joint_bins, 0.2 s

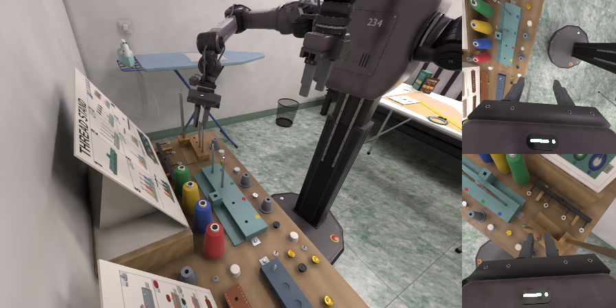R joints 53 80 -67 114 -55 -11 88, 477 -309 129, 37 20 -91, 48 -88 0, 22. L joints 138 21 -107 115 -71 41 94, 373 32 358, 0 0 -100, -100 1 0, 60. Torso joints 773. Base. Camera 882 292 539, -56 -58 -60, -75 66 7

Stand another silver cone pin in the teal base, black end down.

127 126 127 126 129 127 127 51 128 128 128 128 128 128 128 138 128 128 128 128
